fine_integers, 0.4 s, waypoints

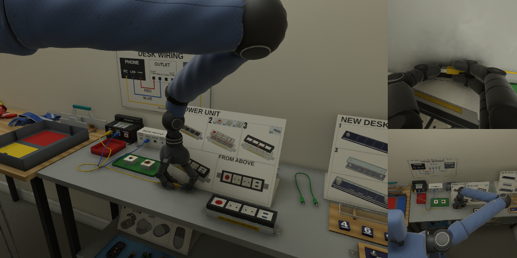R 564 -432 4, 0 0 -100, -5 100 0, 23, tips 0 -36 160, 15 9 160, -15 10 160. Base. Camera -196 -862 593, 84 39 -38, 42 -91 0
56423,-43237,405,-708,31377,-51,2308,0,-3577,15968,1517,922,15969,-1517,1039,15998,0,0,0

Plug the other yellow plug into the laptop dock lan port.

55833,-42838,426,-303,31395,-29,1859,0,-3339,15897,1517,705,15958,-1517,806,15922,-7,3,-1
